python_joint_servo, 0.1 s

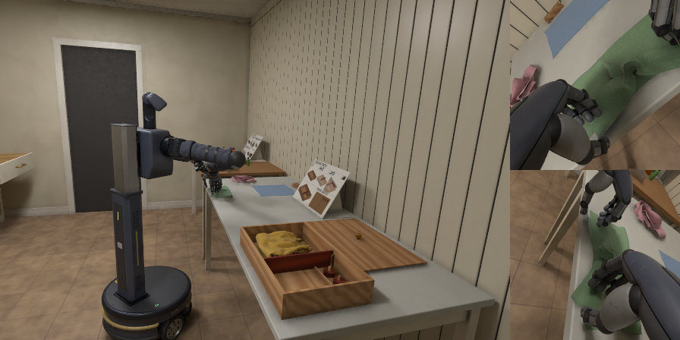R joints 76 66 -106 135 33 -49 57, 402 -172 36, 1 0 -100, 84 54 1, 29, tips 15 25 124, 21 69 126, 4 69 125, -12 70 121, -28 72 109. L joints 68 26 -88 100 49 -54 35, 519 -26 26, 0 -1 -100, -69 72 -1, 30, tips 15 -24 124, 21 -70 125, 4 -70 125, -13 -70 122, -27 -72 110. Torso joints 663. Base. Camera -1024 -1519 605, 80 57 -21, 58 -81 4
right.servo_j([1.325, 1.155, -1.847, 2.353, 0.575, -0.850, 0.986])
right.gripper.move(0.029)
right.move_thumb(0.015, 0.025, 0.124)
right.move_index(0.021, 0.069, 0.126)
right.move_middle(0.004, 0.069, 0.125)
right.move_ring(-0.012, 0.070, 0.121)
right.move_little(-0.028, 0.072, 0.109)
left.servo_j([1.185, 0.456, -1.530, 1.739, 0.850, -0.937, 0.614])
left.gripper.move(0.030)
left.move_thumb(0.015, -0.024, 0.124)
left.move_index(0.021, -0.070, 0.125)
left.move_middle(0.004, -0.070, 0.125)
left.move_ring(-0.013, -0.070, 0.122)
left.move_little(-0.027, -0.072, 0.110)
torso.move(0.663)
base.move(0.000, 0.000, 0.000)

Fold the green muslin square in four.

right.servo_j([1.284, 1.142, -1.851, 2.331, 0.522, -0.838, 1.013])
left.servo_j([1.177, 0.453, -1.542, 1.727, 0.839, -0.919, 0.617])
left.move_index(0.021, -0.070, 0.126)
